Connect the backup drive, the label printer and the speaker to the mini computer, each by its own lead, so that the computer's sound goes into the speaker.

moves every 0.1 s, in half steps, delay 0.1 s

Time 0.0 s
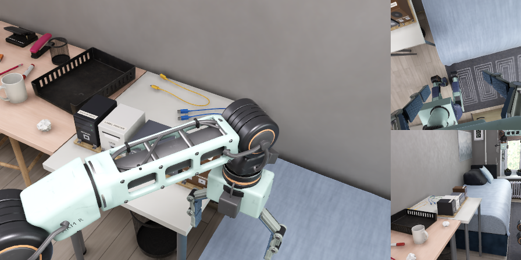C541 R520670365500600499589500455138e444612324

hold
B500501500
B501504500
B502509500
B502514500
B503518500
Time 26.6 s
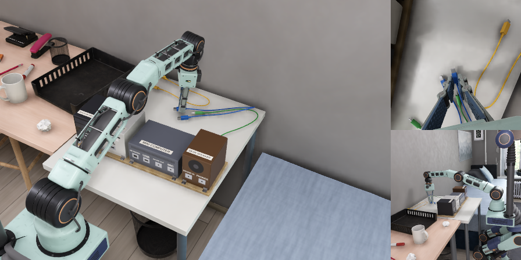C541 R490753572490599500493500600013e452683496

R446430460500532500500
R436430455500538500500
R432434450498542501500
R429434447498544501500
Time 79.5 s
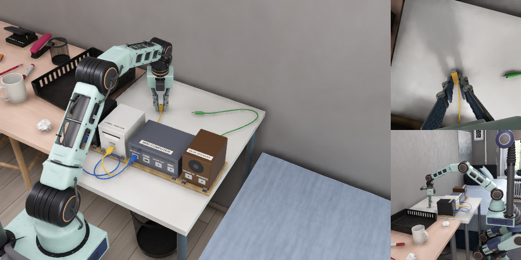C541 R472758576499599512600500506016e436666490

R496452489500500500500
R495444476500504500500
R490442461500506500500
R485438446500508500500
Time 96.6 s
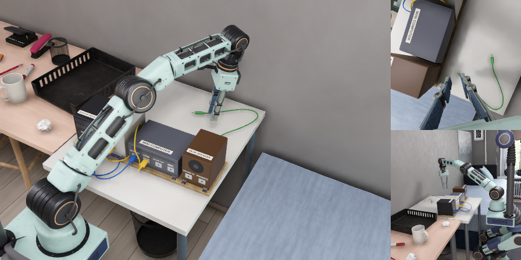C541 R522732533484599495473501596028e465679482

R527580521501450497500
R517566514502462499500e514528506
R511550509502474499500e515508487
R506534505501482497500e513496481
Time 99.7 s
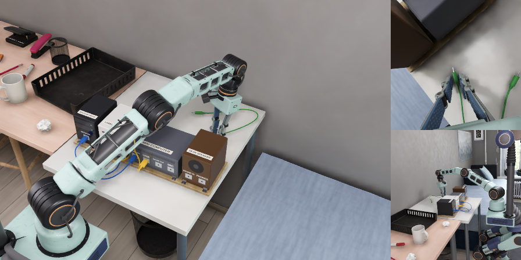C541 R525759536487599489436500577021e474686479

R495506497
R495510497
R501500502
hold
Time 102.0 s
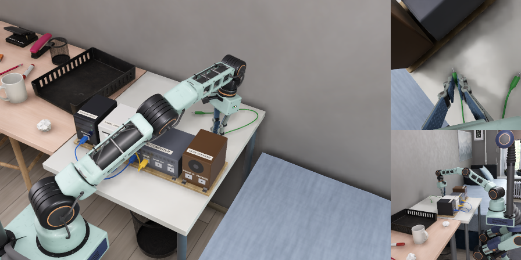C541 R525759536487599489436500577010e479688474

Re517516486
Re517518486
Re517520488
Re515520489
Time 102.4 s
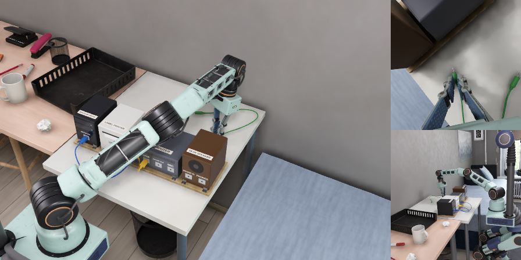C541 R525759536487599489436500577010e482691472

R500492500e510514493
R498480501e502504499
R494466500499504498500
R486458496499510498500
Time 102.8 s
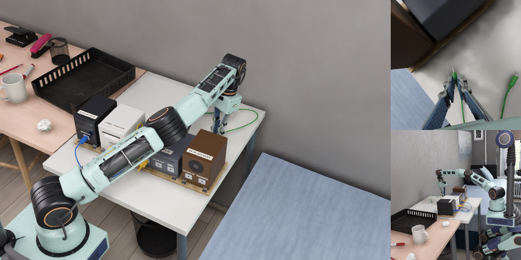C541 R525756536487599490436500577010e484692470

R474448491500520500500
R460442487501532502500
R447438483501544502500
R435438478501554502500
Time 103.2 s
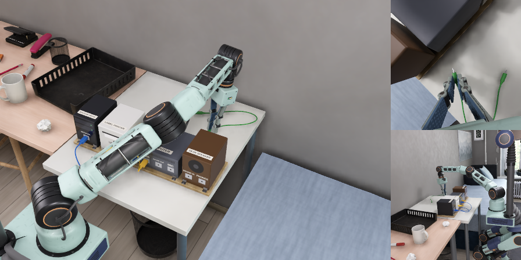C541 R520746534487599491448500585010e483685465

R425440475501560502500
R421440474501564502500
R421444474499566503500
R423450476499564503500e449432443
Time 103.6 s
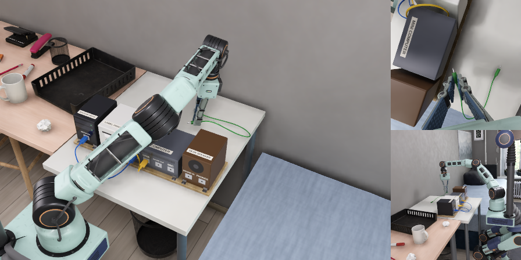C541 R502732529485599500495500600010e475663447

R422458470501564502500e437430438
R425468461500564500500e422428436
R430478449499564503500
R439488439499564503500
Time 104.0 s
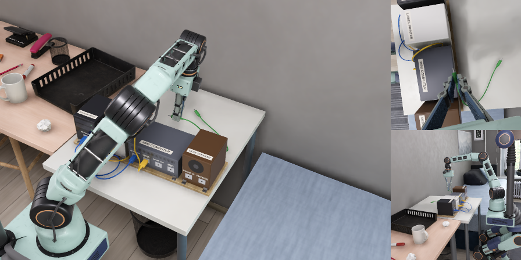C541 R486723521487599507542499591010e458648433

R449496432501560502500
R463500434500550500500
R472500437498546501500
R475502441496542501500
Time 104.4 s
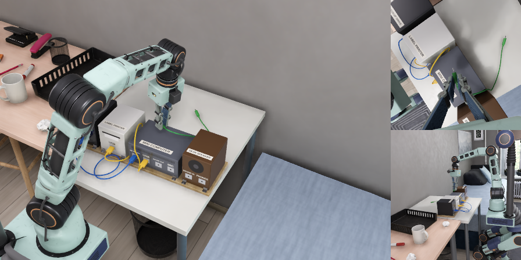C541 R476722506491599512576499565010e428636428

R477502446496536501500
R480502450498534501500
R479500454500534500500
R476504443500542500500
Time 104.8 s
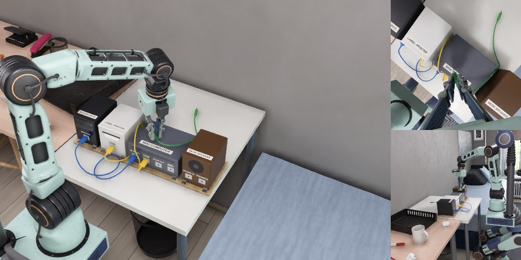C541 R472723495494599514591500542010e399637444

R473512433498554501500
R474528437498562501500
R480546450498564501500e438532542
R488562468498560501500e461528544
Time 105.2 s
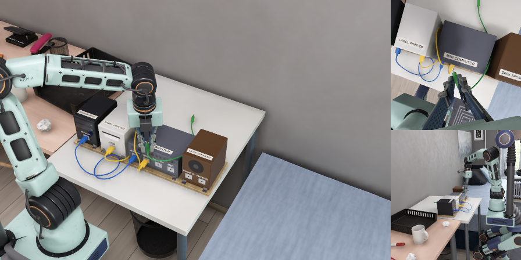C541 R467727482500599516600500502010e381644452

R495570485498556501500e481520539
R503568495498544501500e497512530
R505560503498534501500e505508524
R506542506500522500500e507504517
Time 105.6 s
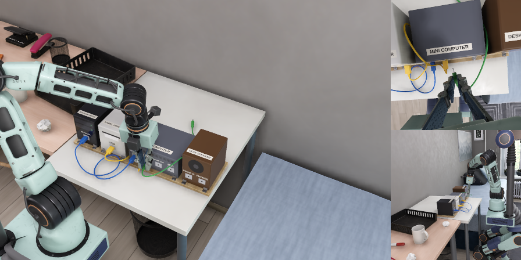C541 R466742479505599514594500465010e380647459

R506524506499512498500e507500508
R503510503e505498503
R501504502e503498501
Re502500499
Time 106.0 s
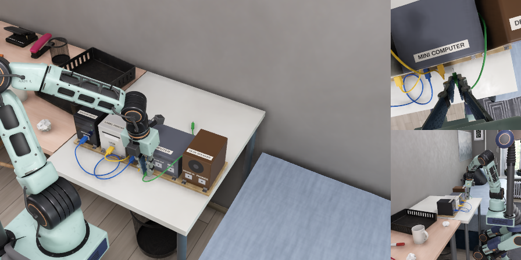C541 R467747480506599513590500457010e381647460

hold
hold
R500500500
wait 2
R503500501
R505500503503500501500
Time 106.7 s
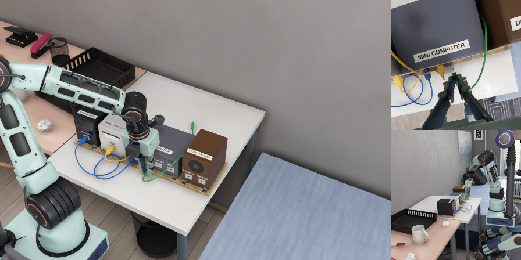C541 R467747480507599513591499457010e381647460

R508502504
R510502505
R510502505
R509500503
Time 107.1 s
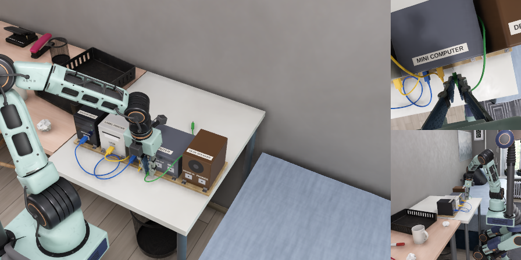C541 R469747482506599514591500457010e385645459

R510500505
R510502505
R508502506
R506504505
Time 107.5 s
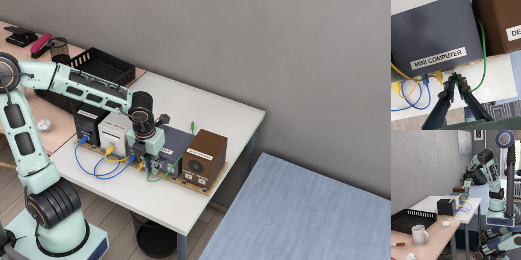C541 R471747483506599514591500458010e387644459

R503506503
R503506503
R501504504e502502506
R503504503
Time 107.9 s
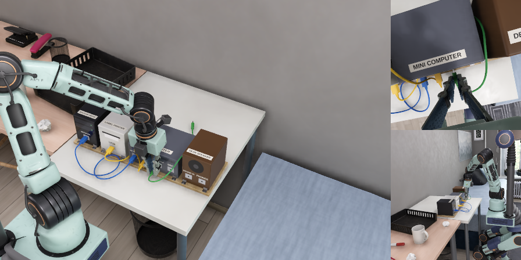C541 R472748483506599514591500458010e388644459

R503506503
R500500500
hold
hold
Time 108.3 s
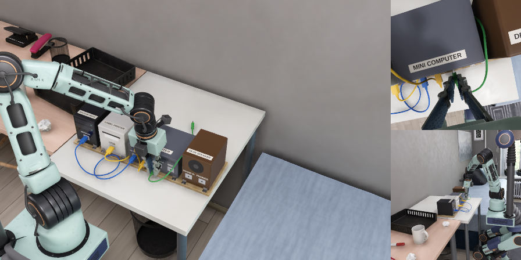C541 R472748484506599514591500458010e388644459

hold
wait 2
R503500503
R504500507
R506500513
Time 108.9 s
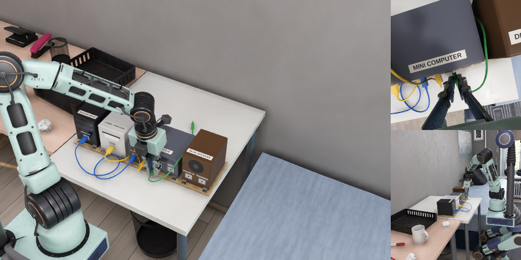C541 R472748483506599513591501458010e389644460

R510500518
R511500522
R512502526
R510502518
